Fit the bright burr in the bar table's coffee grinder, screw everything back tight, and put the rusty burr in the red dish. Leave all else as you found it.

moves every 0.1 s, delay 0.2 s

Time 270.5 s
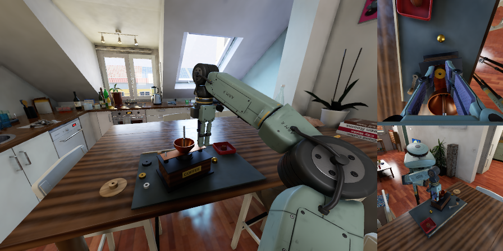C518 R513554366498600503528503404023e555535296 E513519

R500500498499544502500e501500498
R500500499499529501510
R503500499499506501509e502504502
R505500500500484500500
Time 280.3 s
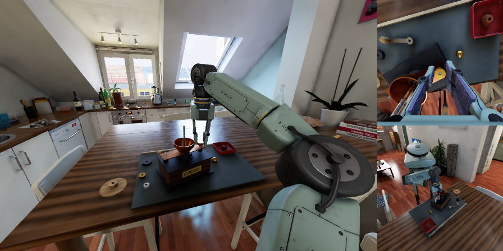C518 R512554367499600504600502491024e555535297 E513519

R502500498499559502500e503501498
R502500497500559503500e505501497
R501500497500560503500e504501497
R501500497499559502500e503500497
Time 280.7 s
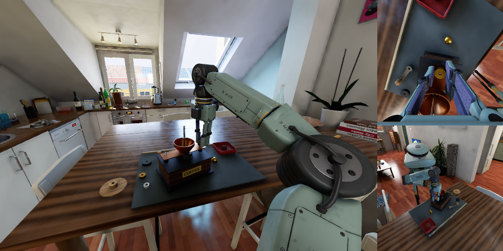C518 R513554367499600503558503418024e555535296 E513519

R500500497499557502500e502500498
R500500498499545502500e502500498
R500499499499528501510e500501500
R502500499500506500508
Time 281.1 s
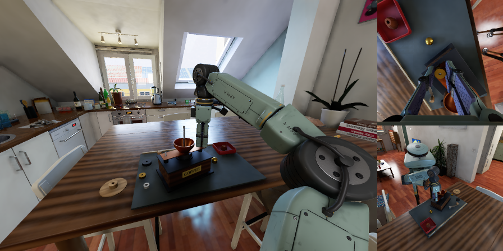C518 R513555366498600503475503403024e556535295 E513519

R504500499500484500500
R505500501500463499500
R503499504501448498500e499507508
R501500506501443498500e497502506
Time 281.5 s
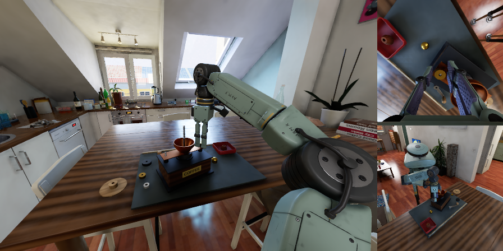C518 R514555365498600503462502407032e557536295 E513519

R499500506501441498500e496499504
R497500506501442498500e495499504
R496500505501442498500e495500504
R495499502501441498500e496500503
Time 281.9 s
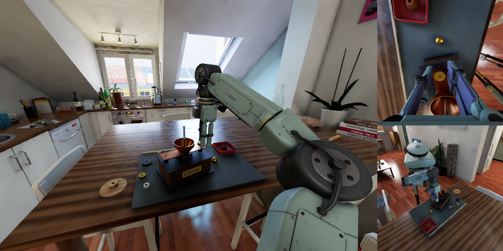C518 R514555367498600503542504409032e556538298 E513519

R494499500501441499500e498500501
R494499499502441499500e499500500
R495500498502442498500e500500499
R497500496501441498500e501500499
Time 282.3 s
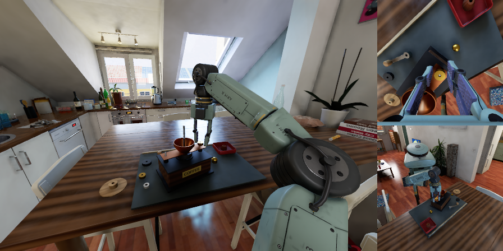C518 R512554368498600503596503473032e554538300 E513519

R499500495501441498500e503500498
R500500496501441498500e503500498
R501500497501442498500e502500498
R502500498501441498500e502500498
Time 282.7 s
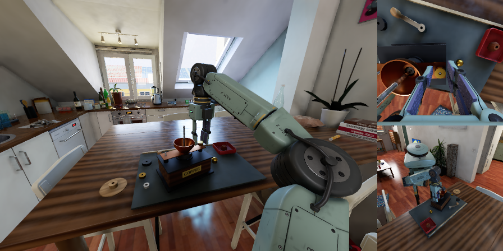C518 R511554367498600503582500557032e555538299 E513519

R502500499501442499500e502500498
R499500498501441499500e501500499
R497500498501443498500e500500500
R497500498501455498500e499500501
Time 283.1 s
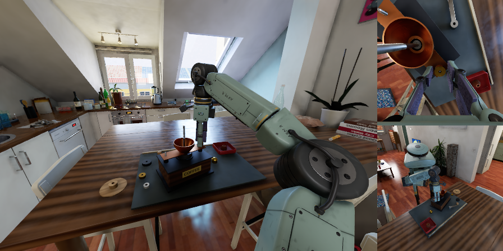C518 R511554366498600503510497599032e556538298 E513519

R498500499500469499500
R500500499500484500500e500500500
hold
hold
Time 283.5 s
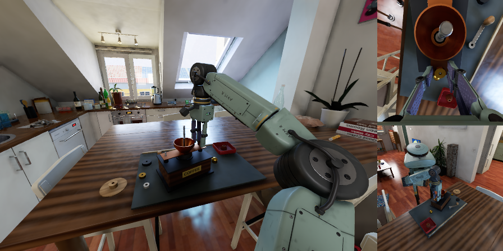C518 R510554365498600503446496584032e556538299 E513519

hold
R499500501500510500486
R499500501500523500500
R499500501499539500500
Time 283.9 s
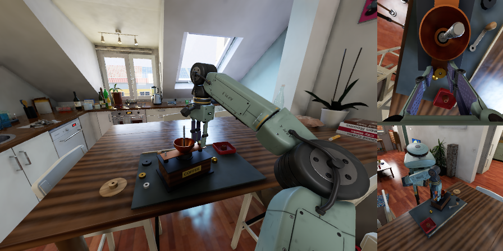C518 R510554365498600503442496582032e556538298 E513519

R499501502499551501500e497494498
R500501503499557502500e498499501
R500501503499559502500e499501502
R501501503499560502500e499501502
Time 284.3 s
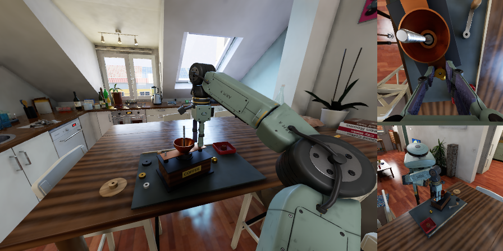C518 R510554366499600503491497600025e555535297 E513519

R501501502499559502500e499501502
R502501502499559502500e500501501
R503501502499558503500e500501501
R503501501499559503500e501502500
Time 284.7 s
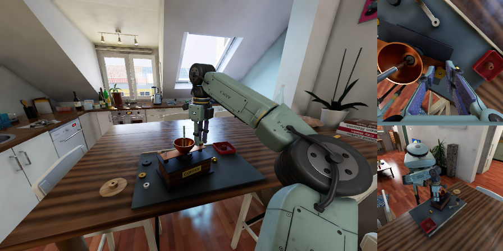C518 R510554367499600504571498570025e554535297 E513519

R503501501499559503500e502502500
R503501500499560503500e503501499
R503501499499560503500e503501498
R502501498500559503500e504501498
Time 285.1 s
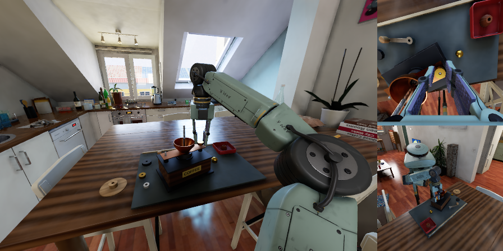C518 R512554367500600503600500492025e554535297 E513519

R502501498500560503500e504501497
R502501498500558503500e504501497
R501501497500559503500e504501497
R500501497500559502500e504501497
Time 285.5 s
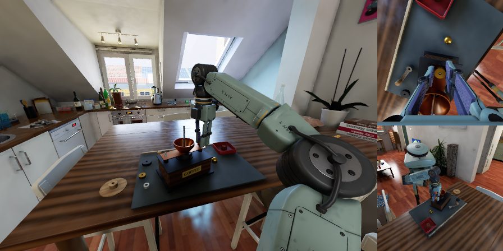C518 R513554367499600503557503418025e555535296 E513519

R500501497500556502500e503501498
R500501498500545502500e503501498
R500501499499529502510
R502501499499506501507e502503501
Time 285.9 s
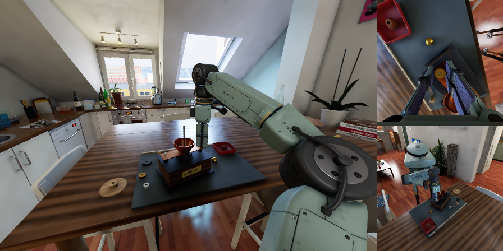C518 R513554366499600503475503403025e556535296 E513519

R504501499500484500500
R504500502501463499500
R503499504501448498500e500507507
R501500506501442498500e497502506
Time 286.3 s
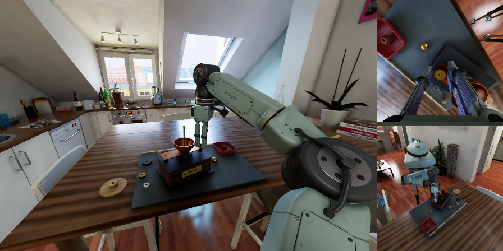C518 R514555365498600503462502408032e557536296 E513519

R500500506501441498500e496499504
R497500505501441498500e495499504
R495500504501441498500e495499504
R495500503501441498500e496499503
